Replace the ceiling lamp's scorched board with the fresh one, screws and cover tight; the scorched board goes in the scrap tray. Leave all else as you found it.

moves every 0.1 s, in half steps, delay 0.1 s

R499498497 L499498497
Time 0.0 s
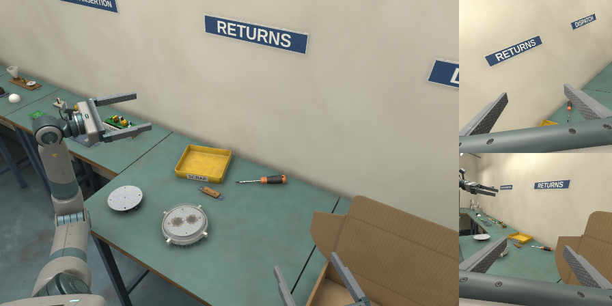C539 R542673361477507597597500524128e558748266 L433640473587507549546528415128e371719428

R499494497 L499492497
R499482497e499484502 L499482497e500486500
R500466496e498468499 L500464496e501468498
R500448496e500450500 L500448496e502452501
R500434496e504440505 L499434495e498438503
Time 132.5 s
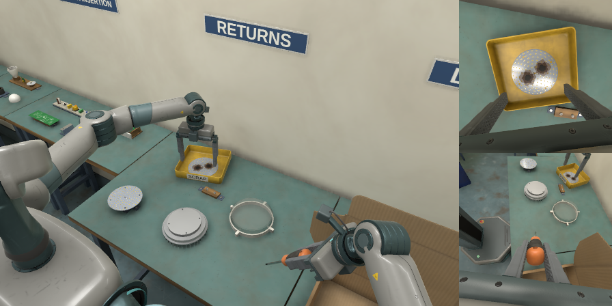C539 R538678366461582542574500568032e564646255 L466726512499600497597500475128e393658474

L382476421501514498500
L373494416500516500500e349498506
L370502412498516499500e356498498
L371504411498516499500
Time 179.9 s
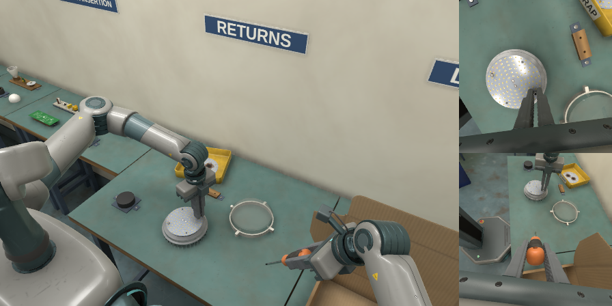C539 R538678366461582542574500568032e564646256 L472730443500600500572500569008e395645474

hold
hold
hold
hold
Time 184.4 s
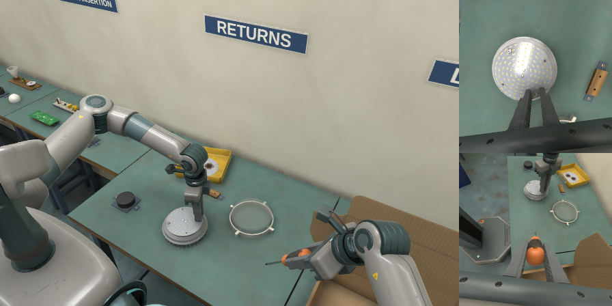C539 R538678366461582542574500568032e564646255 L472732443500600500512500599018e395644474

L498496499500362500500
L498496499500354500500
L498498499500350500500
L497498498500350500500e503500499
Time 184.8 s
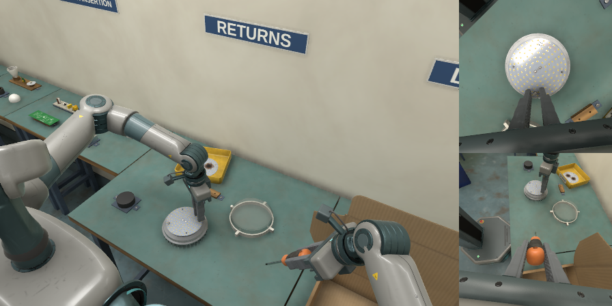C539 R538678366461582542574500568032e564646255 L472732443500600500445500583019e395644473

L497498501500350500500
L497498501500350500500
L498500499500350500500
L497500498500350500500e503502499
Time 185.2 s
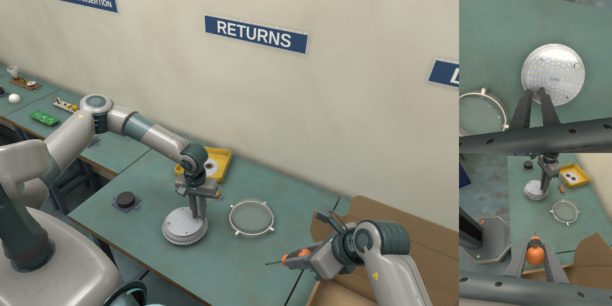C539 R538678366461582542574500568032e564646255 L472732443500600500401500513019e395644473

L498498499500350500500
L498498499500350500500
L498498499501350498500
L497498498501350498500e500502500
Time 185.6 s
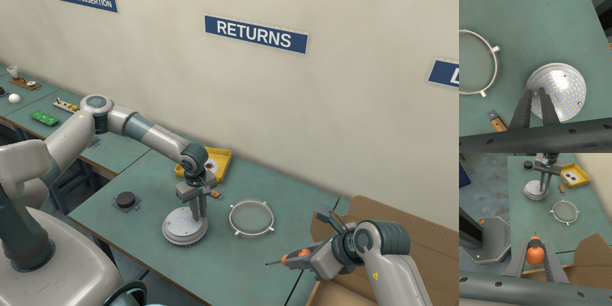C539 R538678366461582542574500568032e564646255 L472732443500600500426500433019e395644473

L496498500501350498500
L497498501500350500500
L497498501498350499500e500502500
L498498499498350499500
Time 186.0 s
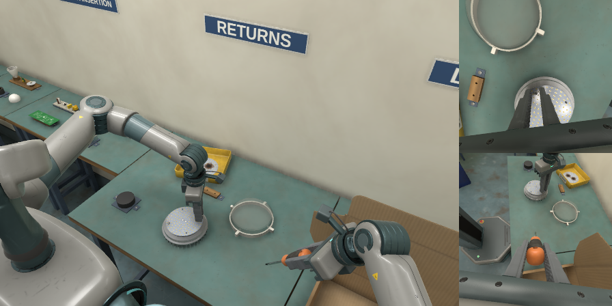C539 R538678366461582542574500568032e564646255 L472732443500600500502500400019e395645474

L498498499500350500500
L498498499500350500500
L498498499500350500500e505502499
L497498501500350500500
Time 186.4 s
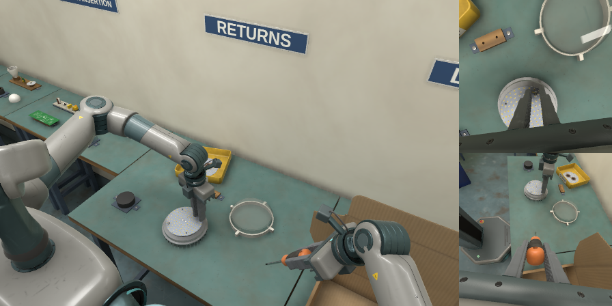C539 R538678366461582542574500568032e564646255 L472732443500600500577500437019e395645474

L496498500500350500500
L497498498500350500500
L497498498500350500500e503504499
L498500499500374500481
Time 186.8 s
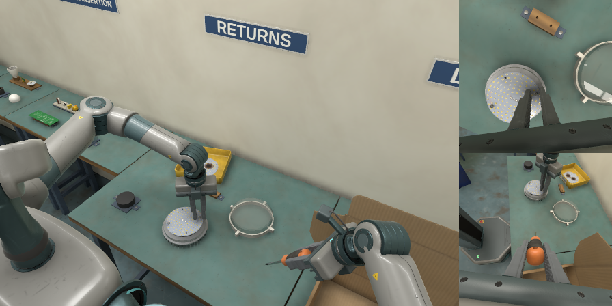C539 R538678366461582542574500568032e564645255 L472732443500600500598500517019e395646474

L497500501500420500500
hold
hold
L498498499500512500500
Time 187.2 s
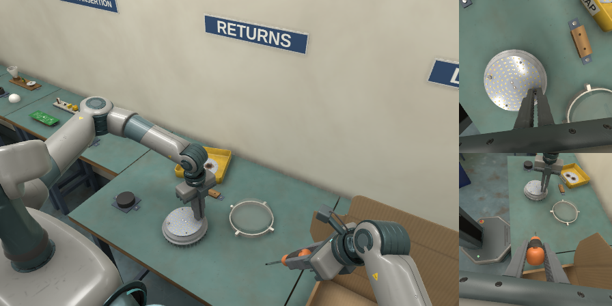C539 R538678366461582542574500568032e564646255 L472732443500600500575500567007e395646474

L498498499500538500500
L498498499500574500500
L498498499500608500500e503494499
L498498499500632500500
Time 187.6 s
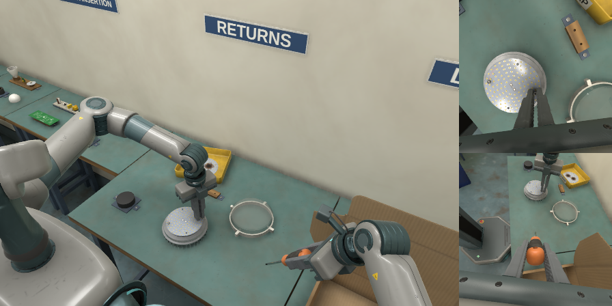C539 R538678366461582542574500568032e564646255 L472732443500600500585500553007e395646474

L498498499501642498500
L497498501501646498500
L497498501501648498500e500498500
L497498501500650500500
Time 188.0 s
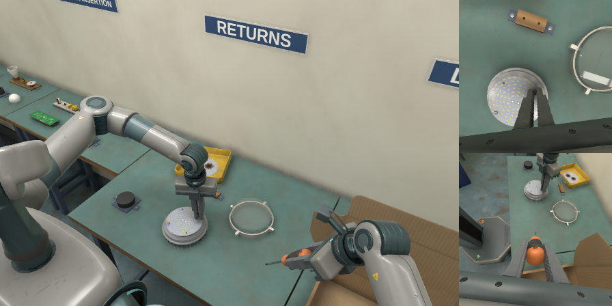C539 R538678366461582542574500568032e564646255 L472732443500600500598500478007e395645474

L497498501500650500500
L497498501500648500500
L497498501500648500500e503496499
L497498501500648500500
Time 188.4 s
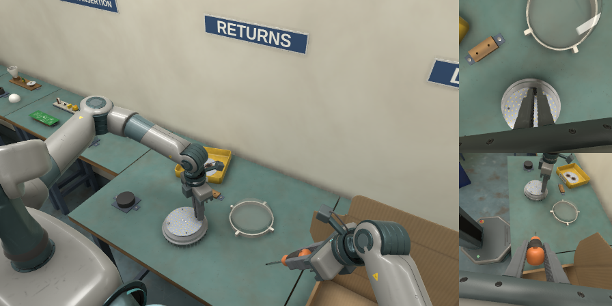C539 R538678365461582542574500568032e564646255 L472732443500600500548500412007e395645474

L497498501501650498500
L497498501501650498500
L497498501501650498500e500496500
L497498501500648500500
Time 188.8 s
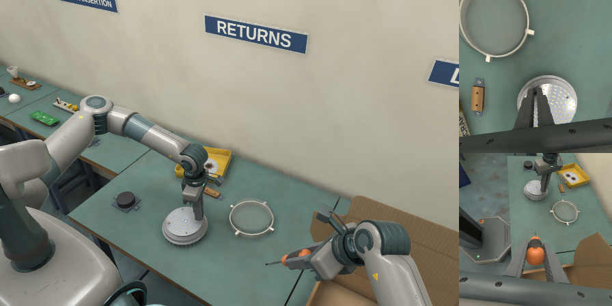C539 R538678365461582542574500568032e564646255 L472732443500600500475500403007e395645474

L497498501502648501500
L497498501502648501500
L497498501503650499500
L497498501501650498500e500496500
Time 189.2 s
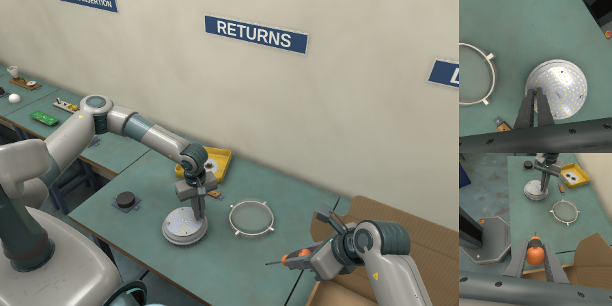C539 R538678366461582542574500568032e564645255 L472732443500600500406500465007e395644474

L497498501500650500500
L497498501500648500500
L497498501502648501500
L497498501501648498500
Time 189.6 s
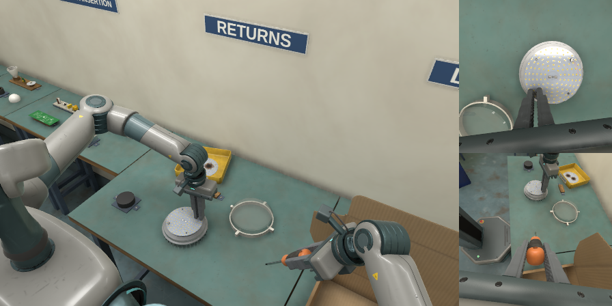C539 R538678366461582542574500568032e564645255 L472732443500600500412500548007e395644474

L497498501501650498500e503498499
Re502504504 L497498501501638498500
L497498501503618499500
L497498501503584499500
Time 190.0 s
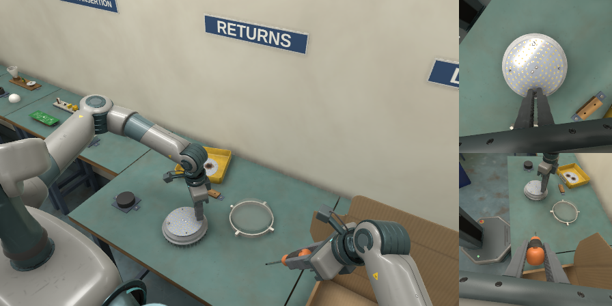C539 R538678366461582542574500568032e564645255 L472732443500600499477501597007e395644474

L497498501502548501500
hold
hold
hold
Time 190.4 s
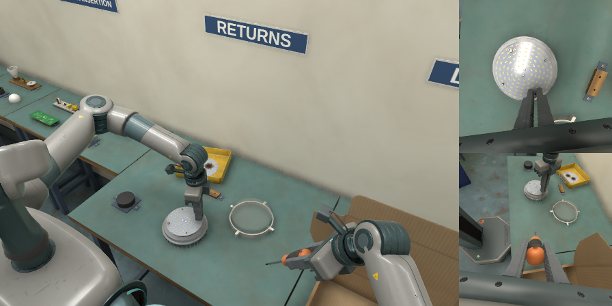C539 R538678366461582542574500568032e564646255 L472732443500600500514500599007e395644474

hold
L497498501500500500511
hold
hold
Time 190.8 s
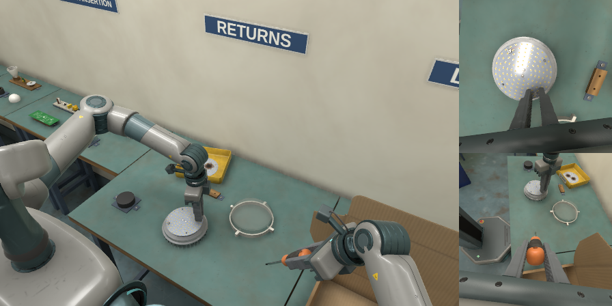C539 R538678366461582542574500568032e564646255 L472732443500600500515500599018e395644473

hold
L499498497501492498500
L499498497501452498500e503496499
L498498499500406500500
L496498500500370500500
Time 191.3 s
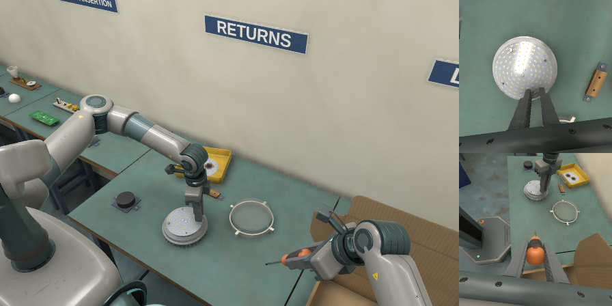C539 R538678366461582542574500568032e564646255 L472732443500600500508500600018e395644473

L496498500500356500500
L497498498500352500500e503500499
L498498499498350499500
L498498499498350499500
